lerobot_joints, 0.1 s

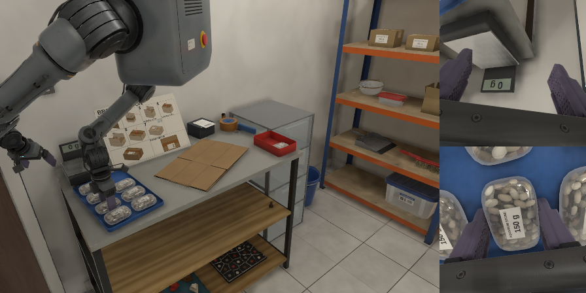R joints 38 6 -89 69 -60 -45 81, 303 22 17, 0 0 -100, -86 51 0, 57. L joints 54 18 -75 58 -47 -4 41, 587 10 163, 18 -55 -82, 95 31 0, 94. Torso joints 669. Base. Camera -379 809 714, 25 -86 -44, -96 -26 -3
{"right_j1.pos": 37.7, "right_j2.pos": 6.1, "right_j3.pos": -89.4, "right_j4.pos": 69.4, "right_j5.pos": -60.2, "right_j6.pos": -45.3, "right_j7.pos": 80.9, "right_grip.pos": 61, "left_j1.pos": 54.5, "left_j2.pos": 17.9, "left_j3.pos": -75.3, "left_j4.pos": 57.9, "left_j5.pos": -46.6, "left_j6.pos": -3.9, "left_j7.pos": 41.3, "left_grip.pos": 100, "t1.pos": 669.1, "forward.pos": 0.0, "left.pos": 0.0, "turn_left.pos": 0.0}

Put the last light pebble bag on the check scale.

{"right_j1.pos": 37.8, "right_j2.pos": 6.4, "right_j3.pos": -89.0, "right_j4.pos": 70.3, "right_j5.pos": -61.2, "right_j6.pos": -45.7, "right_j7.pos": 81.6, "right_grip.pos": 43, "left_j1.pos": 54.5, "left_j2.pos": 17.8, "left_j3.pos": -75.3, "left_j4.pos": 57.8, "left_j5.pos": -46.6, "left_j6.pos": -3.9, "left_j7.pos": 41.3, "left_grip.pos": 100, "t1.pos": 669.2, "forward.pos": 0.0, "left.pos": 0.0, "turn_left.pos": 0.0}
